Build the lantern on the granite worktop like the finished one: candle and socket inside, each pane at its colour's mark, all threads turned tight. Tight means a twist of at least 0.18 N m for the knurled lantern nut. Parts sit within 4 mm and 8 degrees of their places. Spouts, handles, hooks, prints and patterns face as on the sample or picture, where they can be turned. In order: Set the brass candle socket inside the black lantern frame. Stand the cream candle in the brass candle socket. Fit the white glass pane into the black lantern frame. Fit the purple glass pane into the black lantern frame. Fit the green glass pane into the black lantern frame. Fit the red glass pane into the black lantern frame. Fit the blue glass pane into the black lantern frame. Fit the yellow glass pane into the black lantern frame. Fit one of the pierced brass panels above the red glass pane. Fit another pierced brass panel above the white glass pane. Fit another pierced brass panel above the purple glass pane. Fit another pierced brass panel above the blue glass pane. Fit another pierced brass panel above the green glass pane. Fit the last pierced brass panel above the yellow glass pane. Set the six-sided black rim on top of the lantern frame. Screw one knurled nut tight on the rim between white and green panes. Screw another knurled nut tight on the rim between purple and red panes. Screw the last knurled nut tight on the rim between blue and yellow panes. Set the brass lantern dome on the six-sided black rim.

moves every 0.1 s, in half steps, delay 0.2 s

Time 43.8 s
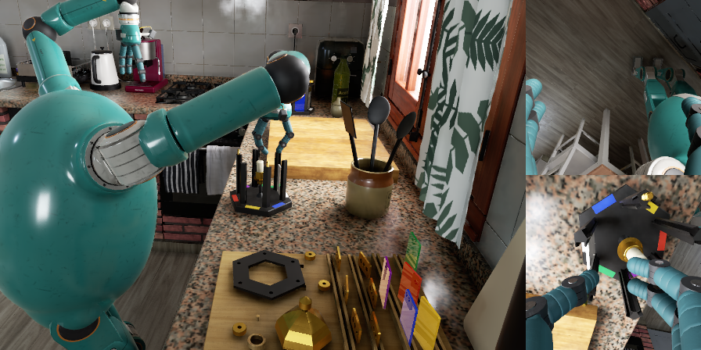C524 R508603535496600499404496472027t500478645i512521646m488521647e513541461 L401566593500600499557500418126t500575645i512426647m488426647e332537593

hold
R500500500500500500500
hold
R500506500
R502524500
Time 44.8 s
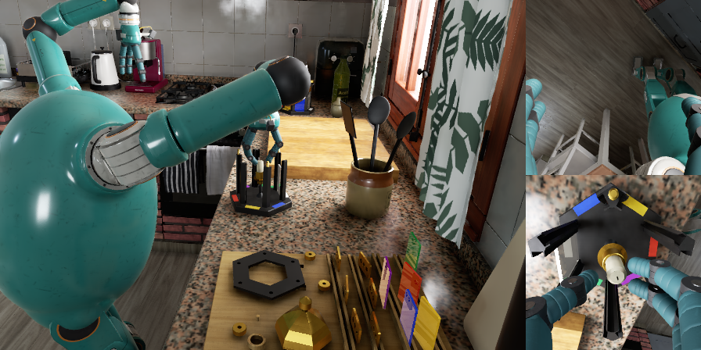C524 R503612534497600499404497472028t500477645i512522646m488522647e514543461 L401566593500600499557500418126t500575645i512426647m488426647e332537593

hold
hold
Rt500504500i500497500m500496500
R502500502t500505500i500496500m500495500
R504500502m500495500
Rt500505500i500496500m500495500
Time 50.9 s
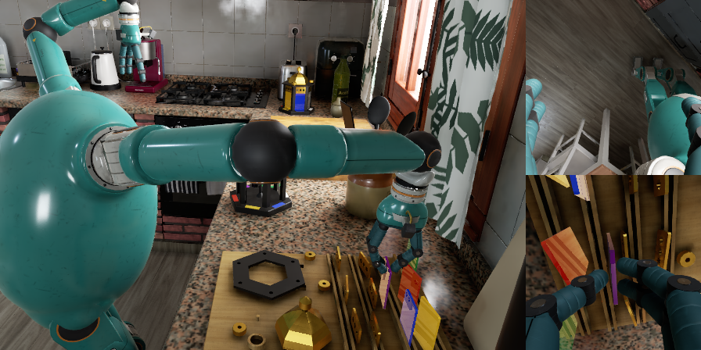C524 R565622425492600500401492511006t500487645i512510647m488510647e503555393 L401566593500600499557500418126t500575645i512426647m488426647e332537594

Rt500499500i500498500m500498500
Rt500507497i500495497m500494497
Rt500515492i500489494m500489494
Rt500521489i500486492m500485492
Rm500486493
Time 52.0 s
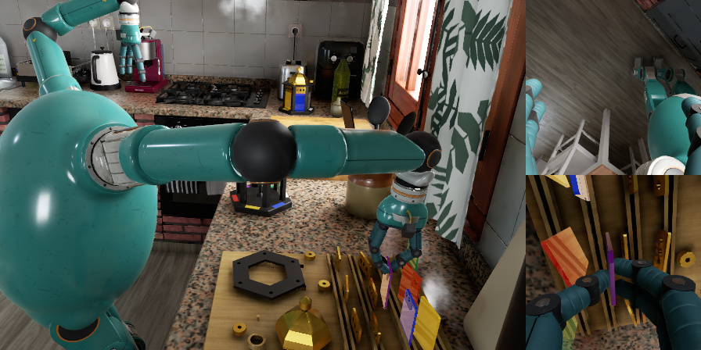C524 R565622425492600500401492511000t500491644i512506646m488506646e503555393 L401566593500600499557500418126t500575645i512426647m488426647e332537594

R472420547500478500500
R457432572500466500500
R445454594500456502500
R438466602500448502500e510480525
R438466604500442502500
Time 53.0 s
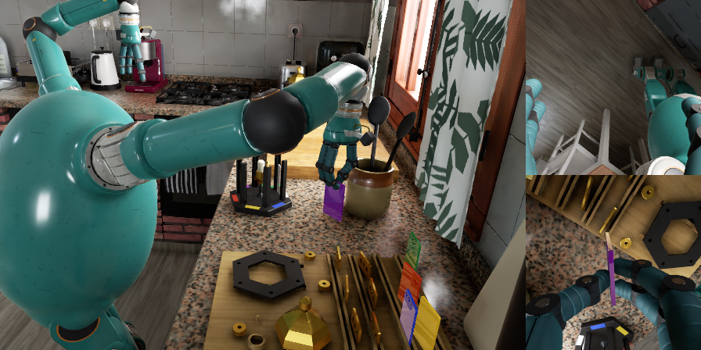C524 R541595465494600494421492439000t500491644i512506646m488506646e506547403 L401566593500600499557500418126t500575645i512426647m488426647e332537593

R438464604500428500500e518470579
R438468602500428502500e516474583
R438464602502428502500e508472588
R438468602502430500500
R438468602500432500500
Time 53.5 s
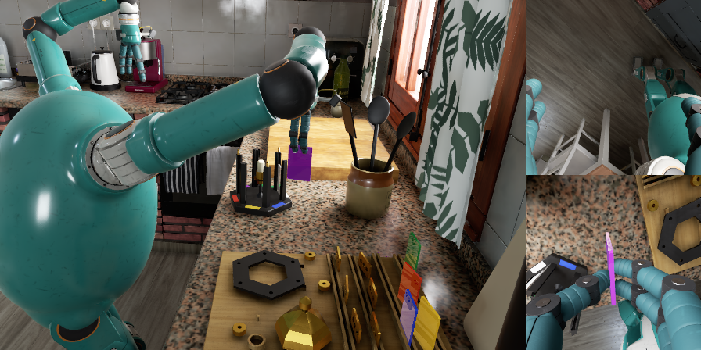C524 R524585493499600492478491403000t500491644i512506646m488506646e512539423 L401566593500600500557500418126t500575645i512426647m488426647e332537593

R436472603500436500500
R436478603502438502500
R436486605502442500500e480488600
R436494605500448500500e472492605
R437506600500456500500e469500599
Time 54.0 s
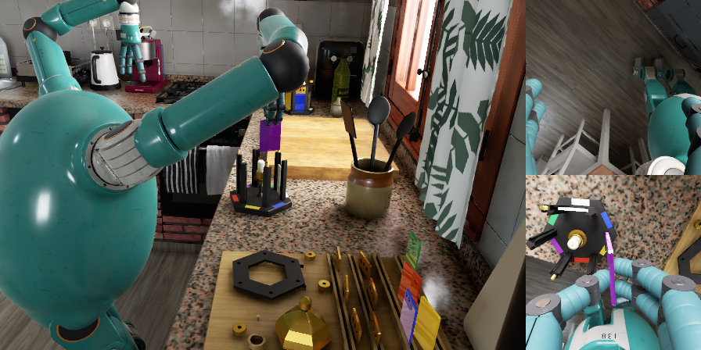C524 R507578522503600492540492409000t500491644i512506646m488506646e511534450 L401566593500600500557500418126t500575645i512426647m488426647e332537593

R443520592502462500500e470508589
R462536562502476500500
R483546528502490500500
R497534506
hold
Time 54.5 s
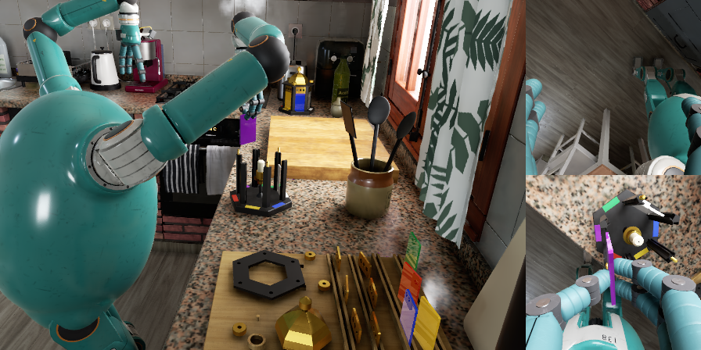C524 R493583545506600494568491427000t500491644i512506646m488506646e504535475 L401566593500600499557500418126t500575645i512426647m488426647e332538594

hold
hold
R500508500500498502500
R502516500498498502500
R502520500
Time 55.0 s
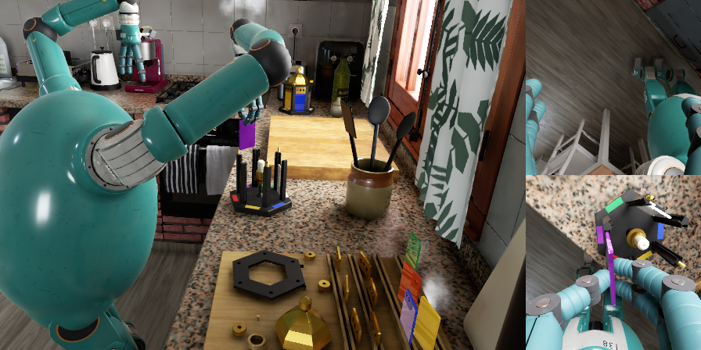C524 R492586545506600494568492427000t500491644i512506646m488506646e505537476 L401566593500600499557500418126t500575645i512426647m488426647e332538594

R500526500
R500544500
R500564500
R500576500
R500582500
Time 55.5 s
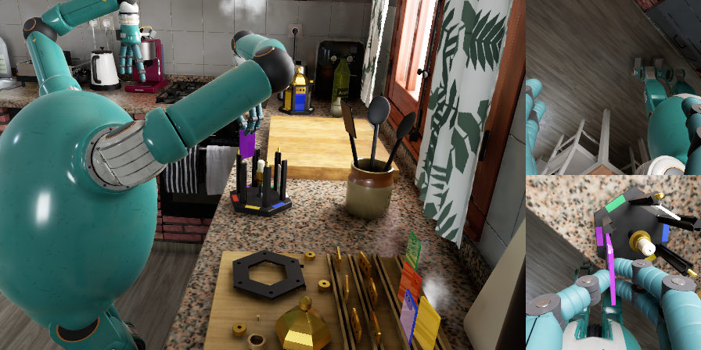C524 R493596545505600493569492428000t500491644i512506646m488506646e507540476 L401566593500600499557500418126t500575645i512426647m488426647e332538594

R500582500
R498576500e509530505
R500556500
R500536500
R500518500
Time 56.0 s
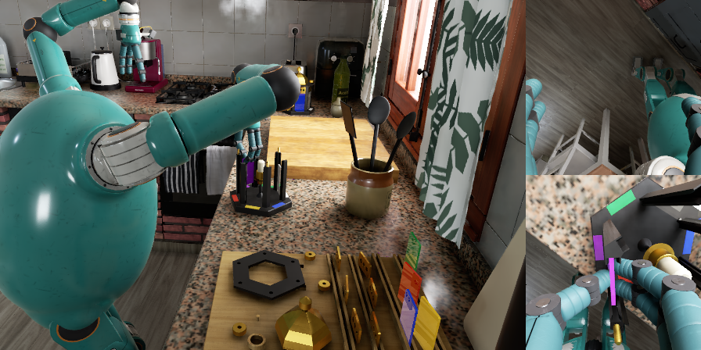C524 R493617545505600493569491428000t500491644i512506646m488506646e510550477 L401566593500600499557500418126t500575645i512426647m488426647e332538594

R500504500
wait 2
Rt500510496i500493498m500492497
R500502500t500499500i500499500m500499500
Rt500498500i500501500m500501500
R500498500t500497500i500503500m500503500
R500478500t500497500i500504500m500504500
R502452500t500492500i500510500m500511500
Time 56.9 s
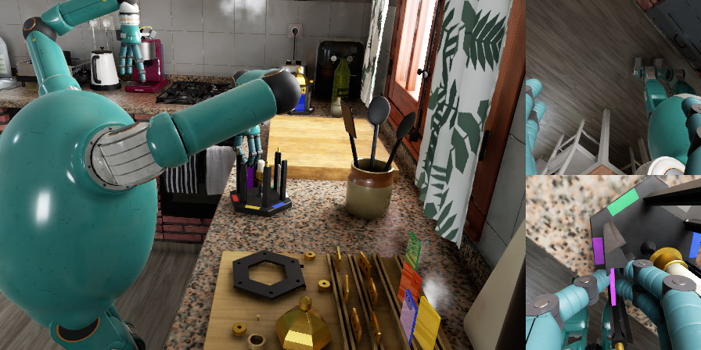C524 R493620545505600494569492428002t500489645i512507646m488507646e511552478 L401566593500600499557500418126t500575645i512426647m488426647e332537593

R504416498m500509500
R506392495500498500500t500495500m500507500
R509378491500494500500t500498501
R516378482500490500500
R533386469500486500500e491454467
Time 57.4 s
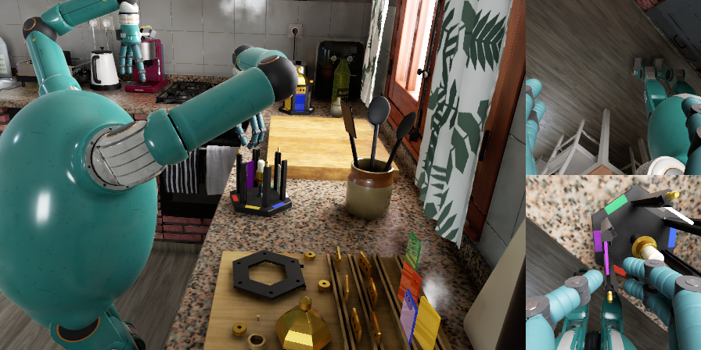C524 R494600544505600494570492429019t500481645i512517646m488517646e509545476 L401566593500600499557500418126t500575645i512426647m488426647e332537593

R548404453498482500500e498462454
R566442433498482500500e514484438
R583476418500482500500e528504419
R590504411500480500500e532516411
R588516411500478498500
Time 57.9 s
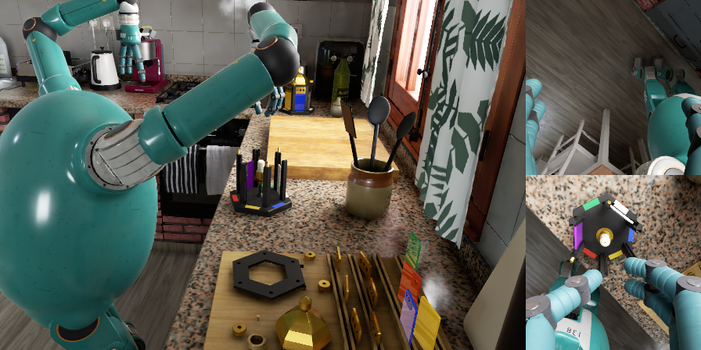C524 R506575532506600495579492440020t500481646i512518646m488518646e508535464 L401566593500600499557500418126t500575645i512426647m488426647e332537594

R586524413500476498500
R584528414500476500500
R586534413500476500500
R586536413500476500500
R586536413500476500500e499522430
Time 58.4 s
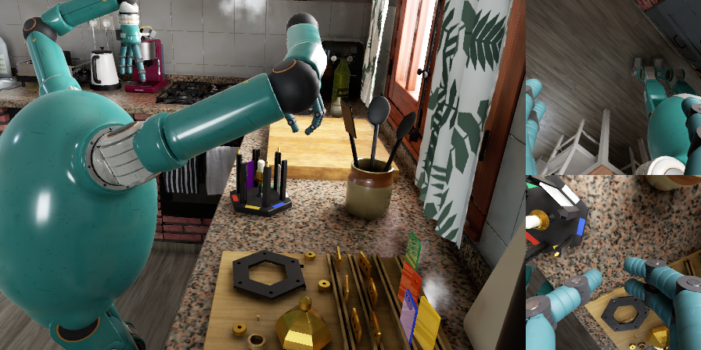C524 R530581507507600497590492458020t500481646i512518646m488518646e515541440 L401566593500600499557500418126t500575645i512426647m488426647e332538594

R586534413500476498500
R584534414500478498500
R584534416500478500500
R586534415498478500500
R586534415498478498500
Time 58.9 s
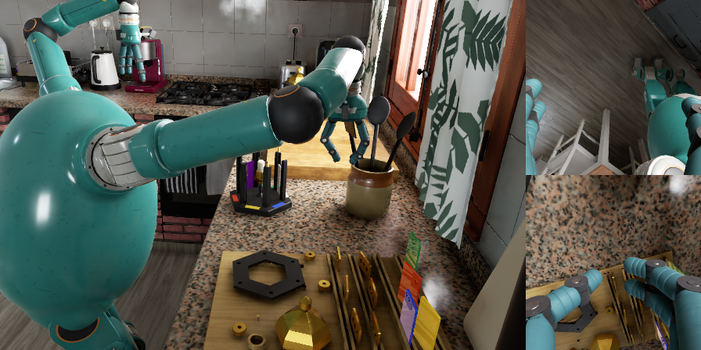C524 R554591483508600499597492478020t500481646i512518646m488518646e515549421 L401566593500600499557500418126t500575645i512426647m488426647e333538594

R586536413500480498500
R584536414500482500500
R582542416500484500500e502512498
R575548424500486498500e507514505
R551556449500490498500e508524503
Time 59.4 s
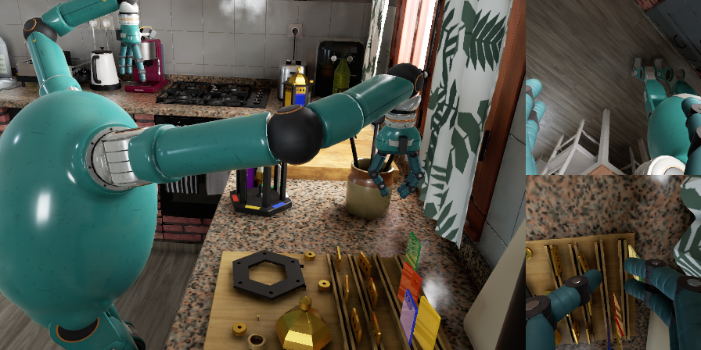C524 R577601459507600500600493497020t500481646i512518646m488518646e515555414 L401566593500600499557500418126t500575645i512426647m488426647e333538594

R526562475
R509538493
hold
hold
R500500500
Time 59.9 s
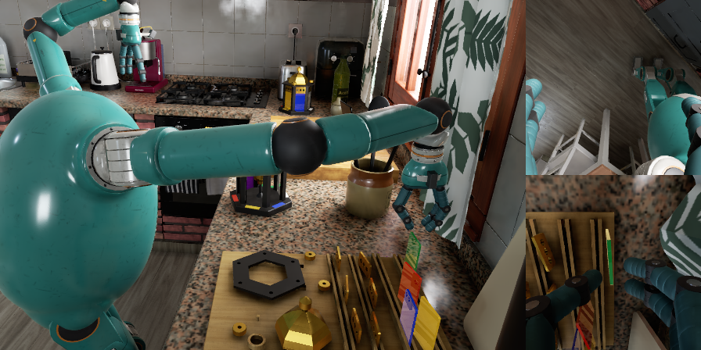C524 R587613450507600501600493502020t500481646i512518646m488518646e517560414 L401566593500600499557500418126t500575645i512426647m488426647e332538594

R500504500t500504500i500497500m500496500
R498522500t500505500i500496500
R498540500t500505500m500495500
R498544500498502500500t500505500i500496500m500495500
R500536500t500505500i500496500m500495500
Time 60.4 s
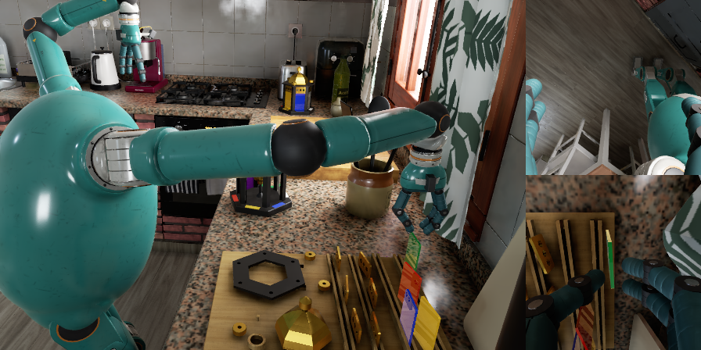C524 R587616450508600500600492502014t500484646i512515646m488515646e516561414 L401566593500600499557500418126t500575645i512426647m488426647e332538594

R500520500t500505500m500495500
R500508500t500505500i500496500m500495500
Rt500505500i500496500m500495500
R500500500t500501500m500499500
Rt500502499i500501500m500499499
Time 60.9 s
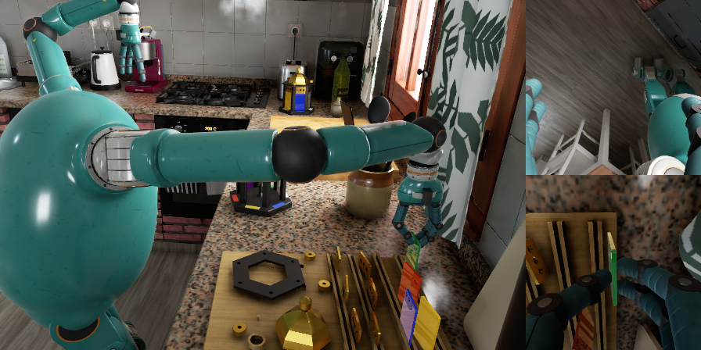C524 R587622450508600500600492502002t500491646i512510646m488509647e517563413 L401566593500600499557500418126t500575645i512426647m488426647e332538594

Rt500509496i500495498m500493497
Rt500517491i500489495m500487494
Rt500521488i500484492m500483492
hold
Rt500519489m500483492
R500496500i500485493
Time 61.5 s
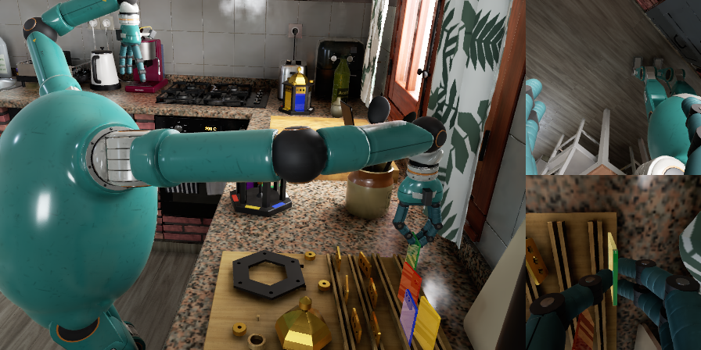C524 R587623450508600500600492502000t500493645i512509646m488508646e517563413 L401566593500600499557500418126t500575645i512426647m488426647e332538594

R500478500
R498456502
R493428511500506498500
R482406524500514500500
R462410546500524500500
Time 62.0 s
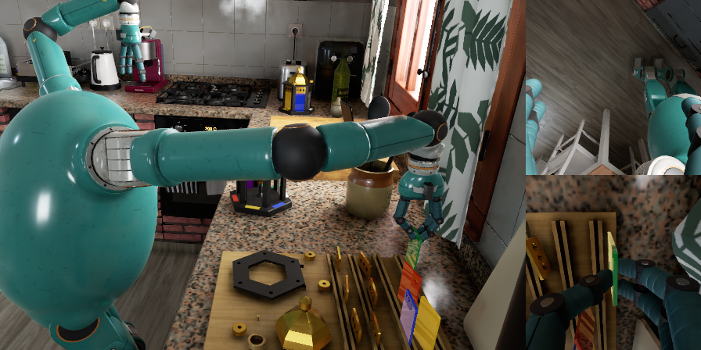C524 R586618450508600500600492502000t500493645i512509646m488508646e517562413 L401566593500600499557500418126t500575645i512426647m488426647e332538594

R446426567500532500500
R435444581500540500500
R430456589500544500500e500474526
R426462591500548502500e501474534
R426462589502552502500e502472540
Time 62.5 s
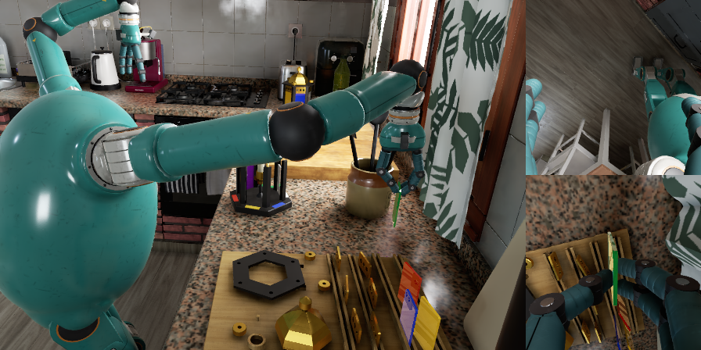C524 R575596464508600498597491477000t500493645i512509646m488508646e516554416 L401566593500600499557500418126t500575645i512426647m488426647e332537594

R428462591502556502500
R428462591500558500500
R428462589500560500500
R428462589500560502500
R428462589500560502500e489466571
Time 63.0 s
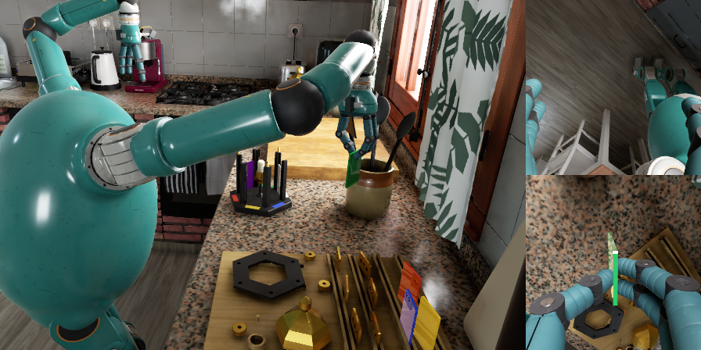C524 R555586489506600494574492434000t500493645i512509646m488508646e516547429 L401566593500600499557500418126t500575645i512426647m488426647e332537593

R426464591500558500500e479456572
R426464591502558500500e475456579
R428468591502556500500
R426474591500552500500
R426482591500550500500
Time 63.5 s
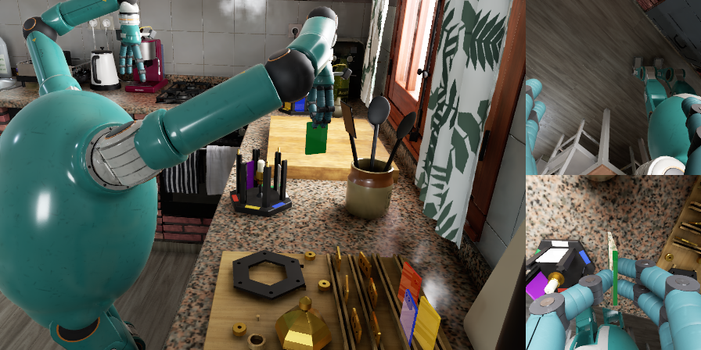C524 R535576514502600492528492404000t500493645i512509646m488508646e513537449 L401566593500600499557500418126t500575645i512426647m488426647e332537593

R425492594500546500500
R426504591500540500500
R435534581502534500500
R448560565502528500500
R469566537
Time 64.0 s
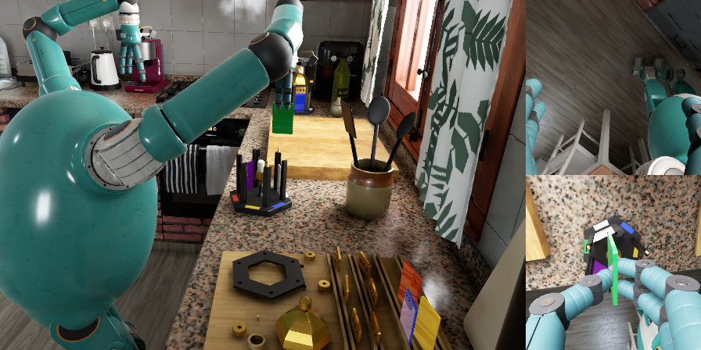C524 R515572539499600491484491402000t500493645i512509646m488508646e504533473 L401566593500600499557500418126t500575645i512426647m488426647e332537593

R487556515500504502500
R498532502
hold
R500498500
hold
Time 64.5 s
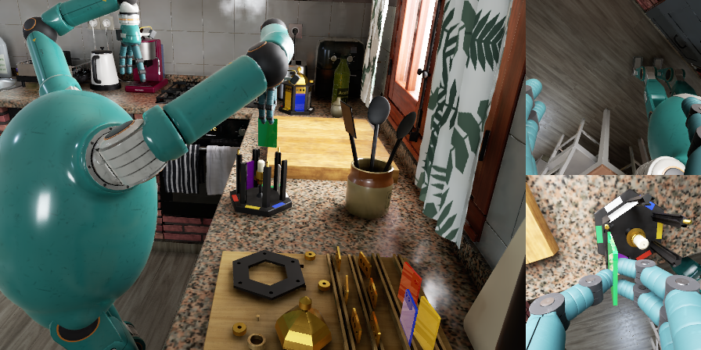C524 R507586549497600492471491405000t500493645i512509646m488508646e504539480 L401566593500600499557500418126t500575645i512426647m488426647e332537594

R500500500
R502508502500496502500e498498500
R502516502500492502500
R500520502498494502500
R500526500
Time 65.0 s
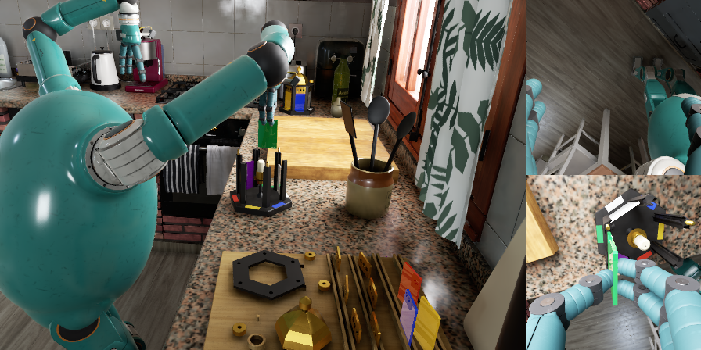C524 R507587549497600492473491404000t500493645i512509646m488508646e504538479 L401566593500600499557500418126t500575645i512426647m488426647e332537593

R500544500t500518491i500484493
R500564500
R500578500
R500582500
R500582500
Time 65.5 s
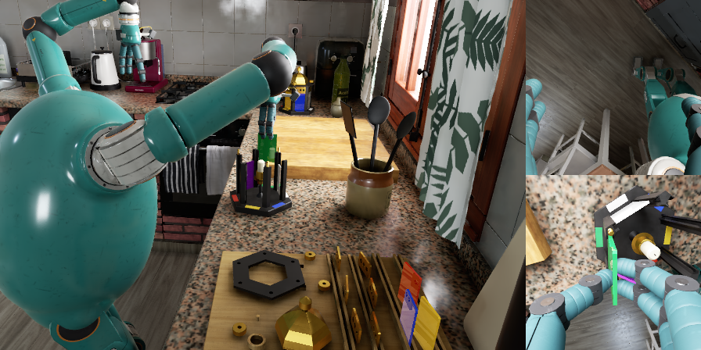C524 R507600549496600491475490404000t500493645i512509646m488508646e506543480 L401566593500600499557500418126t500575645i512426647m488426647e332537593

R500576500
R500556500
R500536500
R500516500
hold
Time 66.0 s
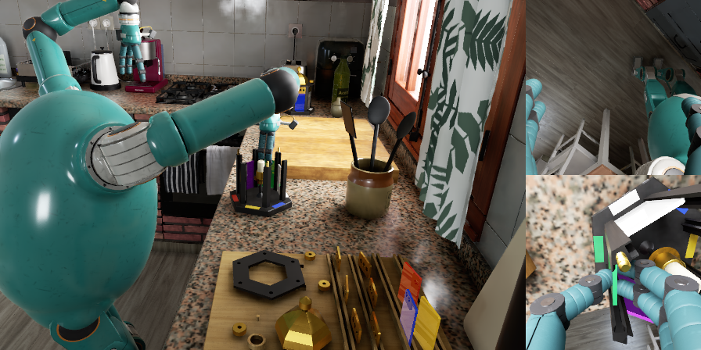C524 R507619549496600491475490404000t500493645i512509646m488508646e510552480 L401566593500600499557500418126t500575645i512426647m488426647e332537593

hold
Rt500514493i500488495m500487494
R500502500t500505498i500496498m500495498
Rt500499500i500501500m500501500
R500496500t500498500i500502500m500502500
R500478498t500497500i500503500m500503500
R500452498t500496500i500504500m500504500
R505418489500502500500t500490500i500509500m500508500
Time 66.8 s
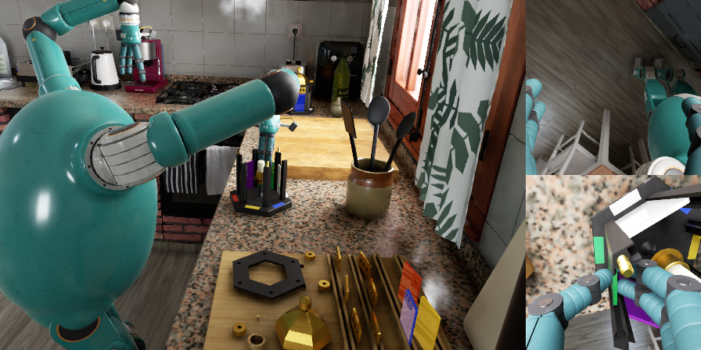C524 R507619549496600491475490404003t500491646i512511646m488510647e510553480 L401566593500600499557500418126t500575645i512426647m488426647e332537593

R514398477500506500500i500506500
R529406449500512500500e503450449
R543430422500518500500e515458422
R553464402500522500500e525478401
R558488392500524500500e526492395
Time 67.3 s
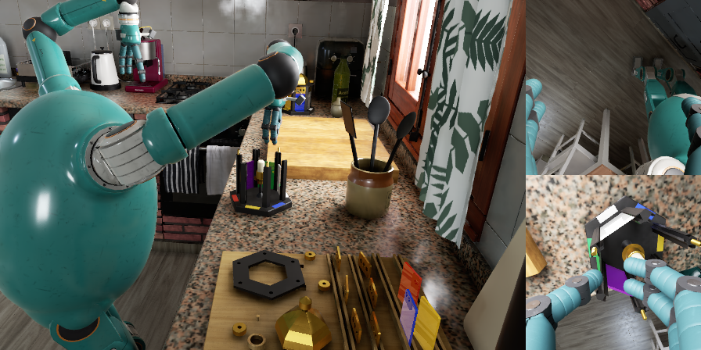C524 R512597541496600492469491405020t500481646i512518646m488518647e509543473 L401566593500600499557500418126t500575645i512426647m488426647e332537593

R562506388498526500500e522502393
R560512390498528500500e514506396
R560516390500530500500e509510401
R560518390500532500500
R560522390498532500500
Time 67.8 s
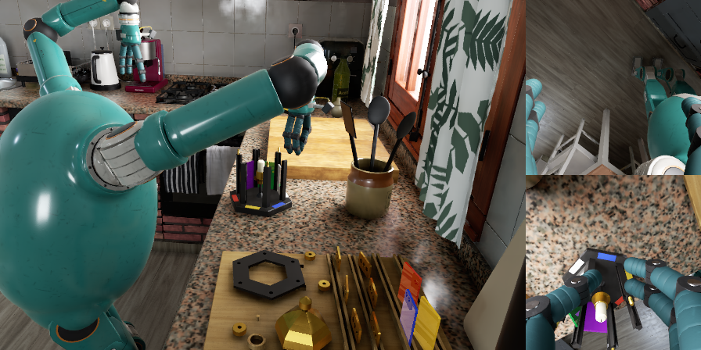C524 R528596511494600493446491416021t500480646i512518646m488518647e515540445 L401566593500600499557500418126t500575645i512426647m488426647e333538594

R560522390498532498500
R560520392498530498500
R560522392500532500500
R560522392500532500500e482514433
R560522390498530498500e481512444
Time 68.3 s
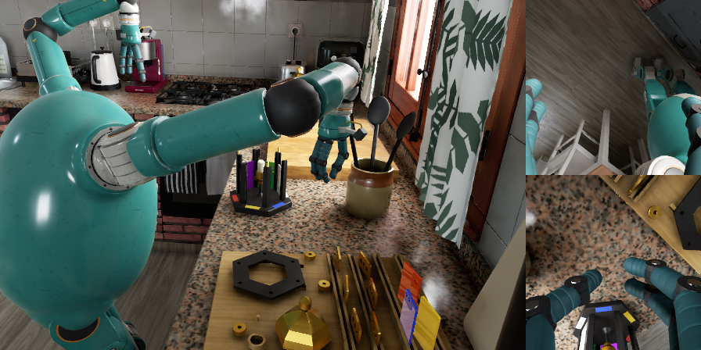C524 R544601481493600495424491436021t500480646i512518646m488518647e513545420 L401566593500600499557500418126t500575645i512426647m488426647e332538594

R560520390498530498500e481514450
R558522392498528500500e484516459
R560520392500526500500e487514467
R560520392500524498500
R560520390500522498500
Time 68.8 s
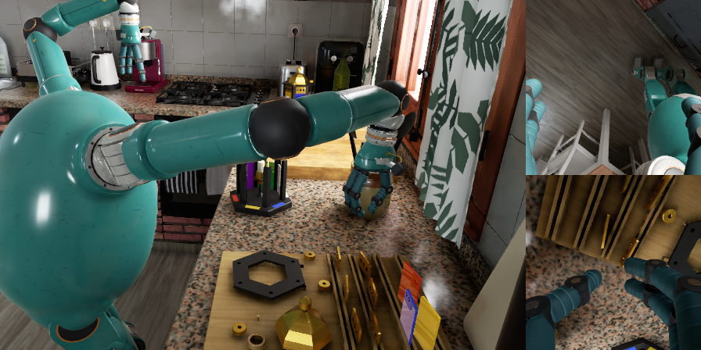C524 R560607451492600497409491460021t500480646i512518646m488518647e508550404 L401566593500600499557500418126t500575645i512426647m488426647e332538594

R556520394498520498500
R548518411498516498500
R536514434498510498500
R521506466
R507500491500500500500
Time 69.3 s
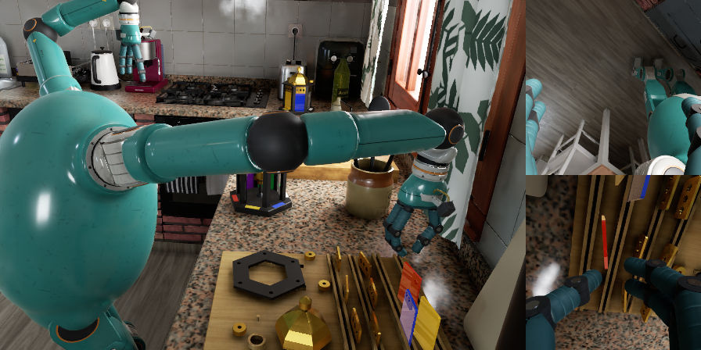C524 R574612423492600499403492478021t500480646i512518646m488518647e508554401 L401566593500600499557500418126t500575645i512426647m488426647e333538594

R500500500500500500500
hold
R500504500t500504500i500497501m500495500
R500520500t500505500i500496501
R500540500500502500500t500505500i500496500m500495500
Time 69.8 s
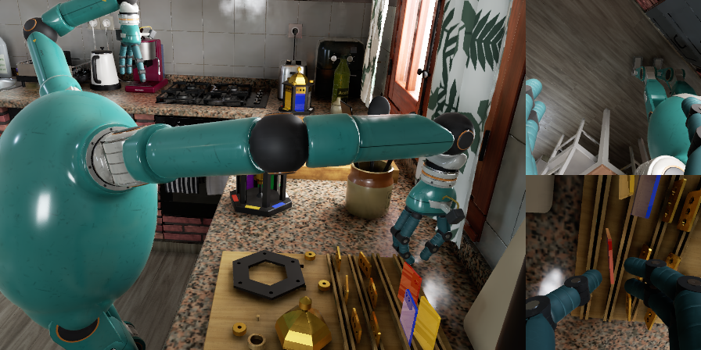C524 R576613421492600498403492478021t500480646i512518646m488518647e509555401 L401566593500600499557500418126t500575645i512426647m488426647e333538594

R500544500t500505500i500494500m500494500
R500538500t500505500i500494500m500495500
R500520500t500505500m500494500
R500506500t500505500i500494500m500494500
Rt500505500i500494500m500494500
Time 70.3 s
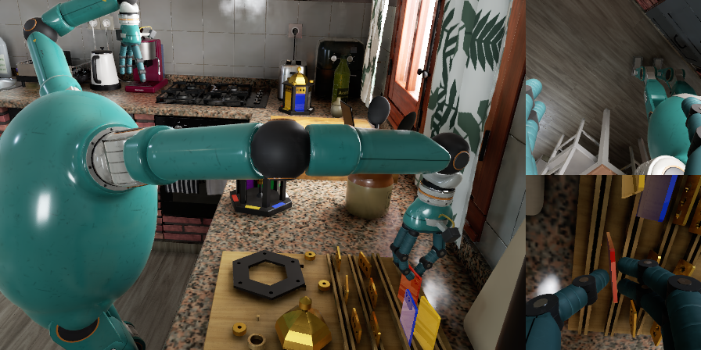C524 R576622420492600498403492479006t500488646i512511647m488510647e509557401 L401566593500600499557500418126t500575645i512426647m488426647e333538594

Rt500504498i500497498m500497498
Rt500511494i500492495m500491495
Rt500519489i500486492m500486492
Rt500520489i500484493m500484492
Ri500485493
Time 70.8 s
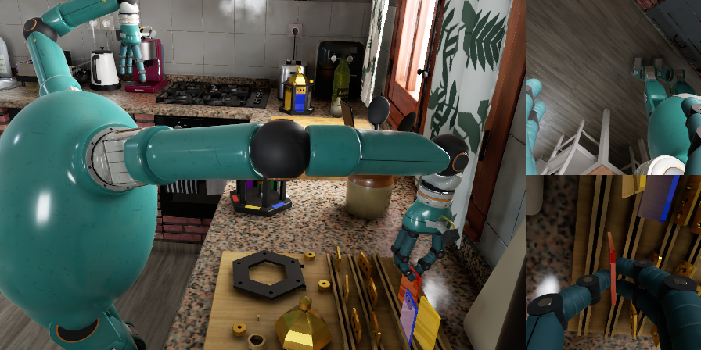C524 R576623421492600498403492479000t500491645i512508646m488507647e509557401 L401566593500600499557500418126t500575645i512426647m488426647e333538594

hold
hold
R500478500
R495456507500498500500
R475444531500484500500
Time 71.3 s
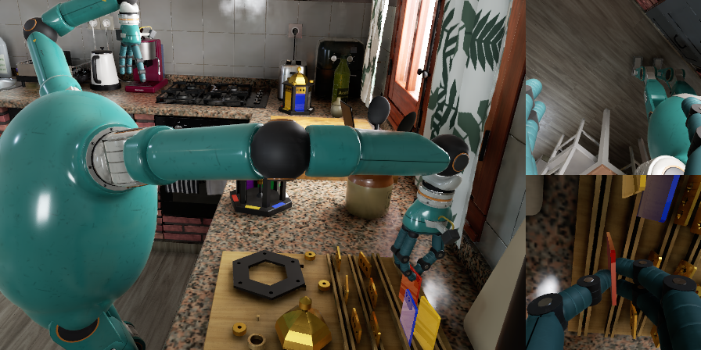C524 R576622420492600498403492479000t500492645i512507646m488507646e509557401 L401566593500600499557500418126t500575645i512426647m488426647e333538594

R453444557500466500500e481474486
R439448578500450500500e481474486
R430456589500440500500
R427462593500432500500
R425462594500426502500
